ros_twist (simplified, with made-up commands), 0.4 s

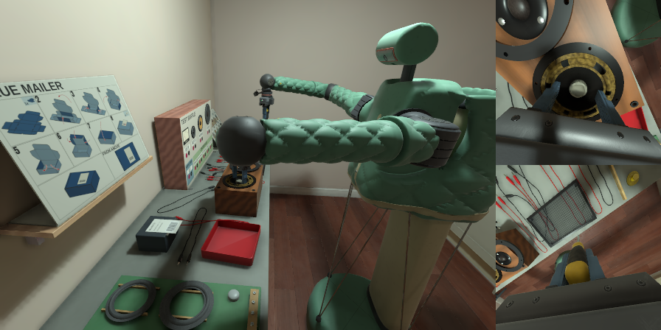R 590 -532 1138, 0 1 -100, -33 -94 -1, 29. L 672 -29 943, 0 0 -100, -71 71 0, 68. Base. Camera 495 952 1443, 13 -91 -40, -99 -14 1

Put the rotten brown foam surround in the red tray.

right_twist: {linear: {x: 0.000, y: 0.000, z: 0.000}, angular: {x: 0.00, y: 0.00, z: 0.00}}
right_gripper: {position: 0.019}
left_twist: {linear: {x: -0.003, y: 0.034, z: 0.057}, angular: {x: 0.00, y: 0.00, z: 0.00}}
left_gripper: {position: 0.070}
cmd_vel: {linear: {x: 0.000, y: 0.000}, angular: {z: 0.000}}
